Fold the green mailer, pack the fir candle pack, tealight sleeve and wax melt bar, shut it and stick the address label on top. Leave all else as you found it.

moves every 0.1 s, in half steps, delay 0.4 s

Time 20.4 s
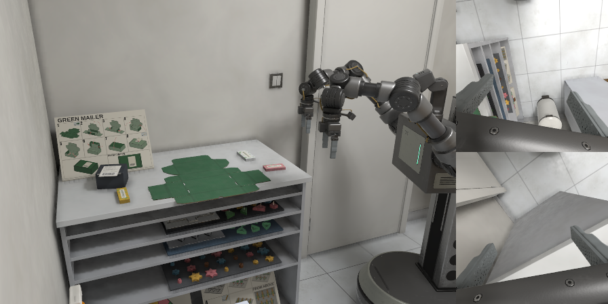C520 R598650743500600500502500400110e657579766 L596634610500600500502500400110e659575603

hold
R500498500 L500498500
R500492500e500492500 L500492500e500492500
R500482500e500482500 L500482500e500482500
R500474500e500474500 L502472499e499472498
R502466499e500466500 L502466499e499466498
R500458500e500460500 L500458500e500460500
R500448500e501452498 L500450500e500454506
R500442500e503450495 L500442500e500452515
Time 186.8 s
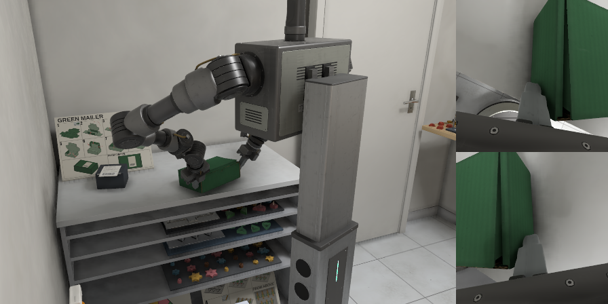C520 R506673662451587506559527576000e580576696 L462673619494587549576473559000e417589547

R471462502471498480500 L498462528479502473500e499458538
R470464503471498482500 L498466528481502470500e503464537
R470466505473500481500 L495466531481500470500
R468468505473500481500 L495468531481500472500
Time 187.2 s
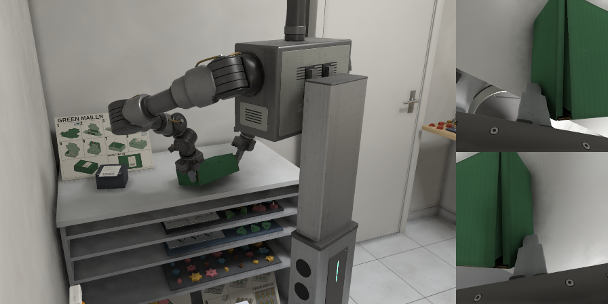C520 R504666665465593492563530572000e573566697 L460667621508593535571470563000e415580553

R466470506473500481500 L495468531481500472500
R466472506473500481500 L495472531484502474500
R468476505476500482500 L495474531484500476500
R470478505477500486500 L495478531487500477500
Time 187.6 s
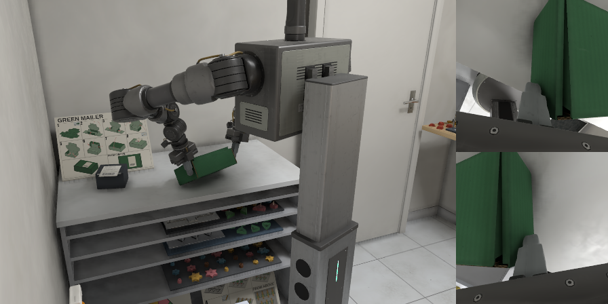C520 R501661668480595477568531567000e565560696 L457661624523595519566470569000e415573560

R473484502480498489500 L498482528490500480500
R475486499483500493500 L501486525493500483500
hold
L511492515502500493500
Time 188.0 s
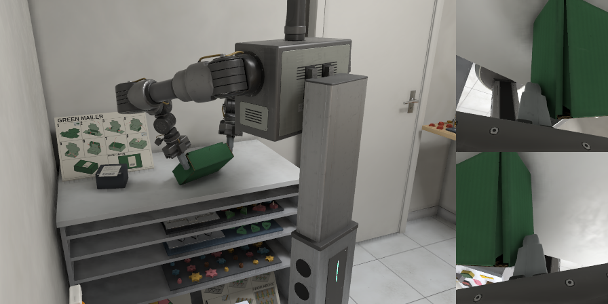C520 R497656671495593463573529561000e554557692 L453657628537593505562471573000e419569568

hold
hold
hold
hold
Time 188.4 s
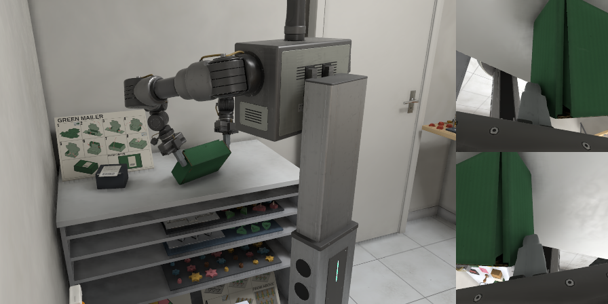C520 R495654674502589454576529559000e545557688 L451654630545589498559472576000e423567576

R490500482500500508500 L517500509508500500500
R496504478506500513500 L522504504514500504500
R502508472510500518500 L529506498519500509500
R505510469513500521500 L530508495522500512500
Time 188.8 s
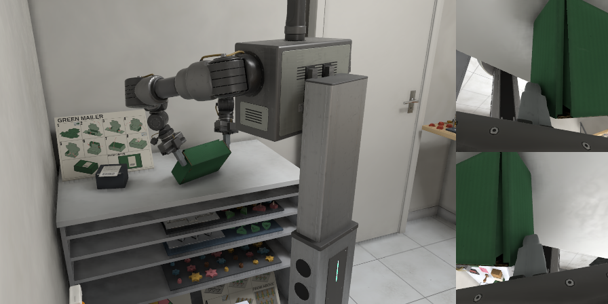C520 R495654674502589454576528559000e545557688 L451654630545589497559472576000e423566576

R507512467513500523500 L532512495523500514500
R507516467516500526500 L534516494526500517500
R507520467517500528500e554512521 L534518494529502518500
R507522467519500528500e546516515 L534520494529502518500
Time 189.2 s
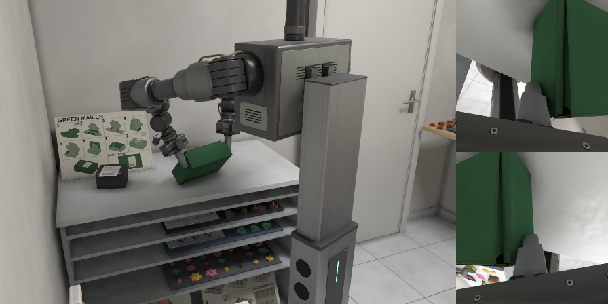C520 R497656672497592461574529561000e550557691 L452656629540592503561471574000e420568572

R507524467519498528500 L534522494529500518500
R507526467519498528500 L534524494529500518500
R505528469519500528500 L532526495529502518500
R503530470519500528500 L530526497529502518500
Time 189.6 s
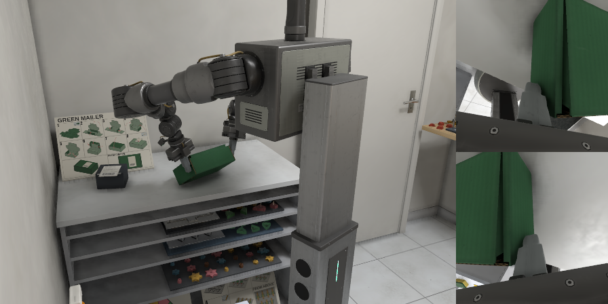C520 R500659669485595472570530565000e562559695 L455659626528595514565471570000e416571562

R502530472517498528500 L529528500529502518500
R500530473516498526500 L529528500528502517500
R498530473516498526500 L527528500528502517500
R496528474516498524500 L525526501526502515500e512546465
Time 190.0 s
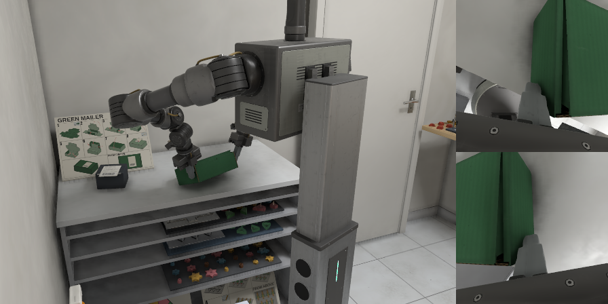C520 R503665665468594490564530571000e570563697 L459665622510594531571471564000e415577556

R493524477513498521500 L525522505522502512500
R492520480510498518500 L521518506519502509500
R492516480505498515500 L519516507516502506500
R493512483502498512500 L517512507511502503500
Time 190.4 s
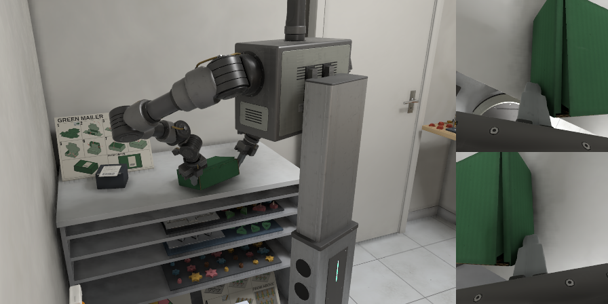C520 R506671663454589504559528576000e578573697 L461672620497589546576472559000e417586549

R498508492498498509500 L508506500508502500500
R505504503497496505500 L498504492
R511498509 L490498486
R517488516 L485488484
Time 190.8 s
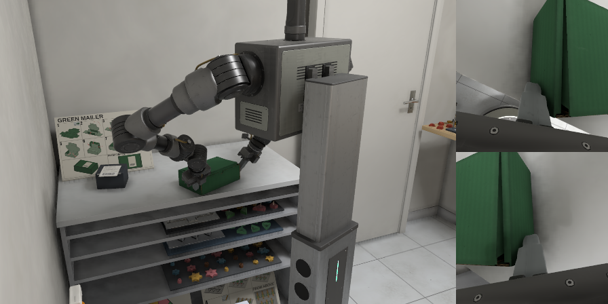C520 R507675662446583512557526578000e583581694 L462676619488583554578474557000e419593544

R513466515497500497500e507462517 L485466484
R508448506495502491500 L490448486
R503426503492502486500 L489432491
R500416500490504482500 L489426493
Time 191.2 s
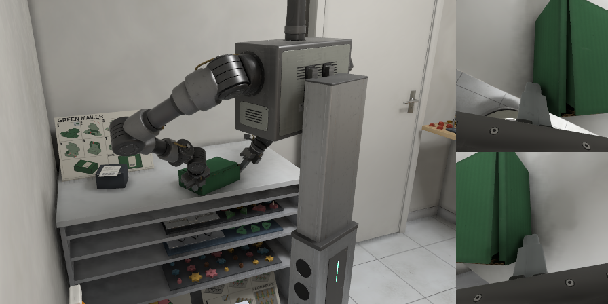C520 R508675663444582511555528578000e587582694 L461676617489582556578472556000e418593540

R484426488493502483500 L489426493e476444511
R464448469497502489500 L492436494
R446472452 L494458495
R438492446499502496500e398494474
